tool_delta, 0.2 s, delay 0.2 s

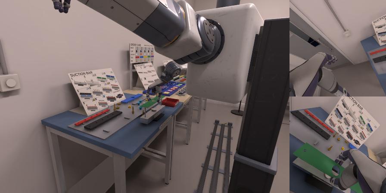R 60 293 933, -1 100 -1, -88 0 48, 44, tips 16 18 124, 24 76 125, 7 76 125, -10 43 56, -22 42 51. L -185 -120 509, 0 100 0, 98 0 -20, 96, tips 15 12 123, 21 -106 124, 4 -106 125, -13 -107 122, -28 -104 102. Base. Camera 1257, 0 28 96, 100 -1 0

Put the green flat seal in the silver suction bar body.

R500500510500500500485t502533490i498483496m500484495r500500500l500500500
